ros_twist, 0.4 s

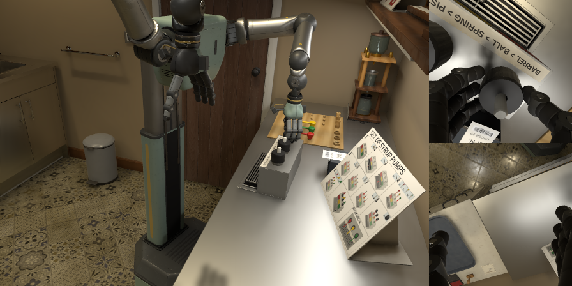R 449 -500 1320, 0 0 -100, 0 100 0, 126, tips 0 -75 145, 23 74 147, 0 74 147, -23 74 147. L 482 135 1018, -1 0 -100, -67 75 0, 49, tips 0 35 145, 23 -28 147, 0 -32 147, -23 -28 147. Base. Camera 974 -1141 1626, -51 74 -44, 82 58 3

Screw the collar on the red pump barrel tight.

right_twist: {linear: {x: 0.000, y: 0.001, z: 0.001}, angular: {x: 0.00, y: 0.00, z: 0.00}}
right_gripper: {position: 0.126}
right_thumb: {thumb_x: 0.000, thumb_y: 0.000, thumb_z: 0.000}
right_index: {index_x: 0.000, index_y: 0.000, index_z: 0.000}
right_middle: {middle_x: 0.000, middle_y: 0.000, middle_z: 0.000}
right_ring: {ring_x: 0.000, ring_y: 0.000, ring_z: 0.000}
left_twist: {linear: {x: 0.000, y: 0.003, z: -0.001}, angular: {x: -0.02, y: -0.01, z: -1.94}}
left_gripper: {position: 0.032}
left_thumb: {thumb_x: 0.000, thumb_y: -0.024, thumb_z: -0.005}
left_index: {index_x: 0.000, index_y: 0.015, index_z: -0.003}
left_middle: {middle_x: 0.000, middle_y: 0.016, middle_z: -0.003}
left_ring: {ring_x: 0.000, ring_y: 0.015, ring_z: -0.003}
cmd_vel: {linear: {x: 0.000, y: 0.000}, angular: {z: 0.000}}
